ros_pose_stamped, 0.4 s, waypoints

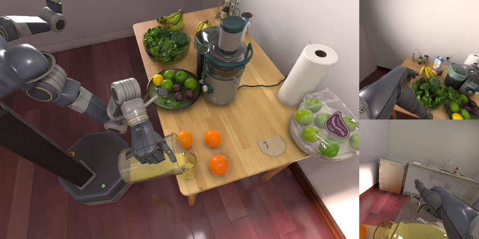R 146 -633 253, 6 -49 -87, -72 -62 31, 0, tips 65 96 79, 22 44 62, 5 46 59, -12 43 56, -29 46 55. L 614 60 400, -3 -69 -73, -100 8 -4, 96, tips 15 12 123, 21 -106 124, 4 -106 125, -13 -107 122, -28 -104 102. Camera 17 -818 824, 40 35 -85, 62 -79 -4
right_pose: {position: {x: 0.1460, y: -0.6334, z: 0.2532}, orientation: {x: 0.893, y: -0.370, z: 0.125, w: 0.225}}
right_gripper: {position: 0.0000}
right_thumb: {thumb_x: 0.0651, thumb_y: 0.0955, thumb_z: 0.0790}
right_index: {index_x: 0.0223, index_y: 0.0435, index_z: 0.0623}
right_middle: {middle_x: 0.0046, middle_y: 0.0458, middle_z: 0.0590}
right_ring: {ring_x: -0.0123, ring_y: 0.0435, ring_z: 0.0564}
right_little: {little_x: -0.0294, little_y: 0.0460, little_z: 0.0546}
left_pose: {position: {x: 0.6137, y: 0.0599, z: 0.4003}, orientation: {x: 0.623, y: -0.689, z: 0.264, w: 0.260}}
left_gripper: {position: 0.0960}
left_thumb: {thumb_x: 0.0150, thumb_y: 0.0119, thumb_z: 0.1231}
left_index: {index_x: 0.0211, index_y: -0.1056, index_z: 0.1242}
left_middle: {middle_x: 0.0040, middle_y: -0.1062, middle_z: 0.1253}
left_ring: {ring_x: -0.0126, ring_y: -0.1069, ring_z: 0.1215}
left_little: {little_x: -0.0282, little_y: -0.1044, little_z: 0.1022}

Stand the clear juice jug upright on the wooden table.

right_pose: {position: {x: 0.1460, y: -0.6330, z: 0.2548}, orientation: {x: 0.894, y: -0.370, z: 0.122, w: 0.222}}
right_thumb: {thumb_x: 0.0642, thumb_y: 0.0956, thumb_z: 0.0796}
right_index: {index_x: 0.0225, index_y: 0.0445, index_z: 0.0608}
right_middle: {middle_x: 0.0049, middle_y: 0.0487, middle_z: 0.0579}
right_ring: {ring_x: -0.0126, ring_y: 0.0460, ring_z: 0.0544}
right_little: {little_x: -0.0296, little_y: 0.0470, little_z: 0.0545}
left_pose: {position: {x: 0.6138, y: 0.0609, z: 0.4000}, orientation: {x: 0.623, y: -0.689, z: 0.265, w: 0.259}}
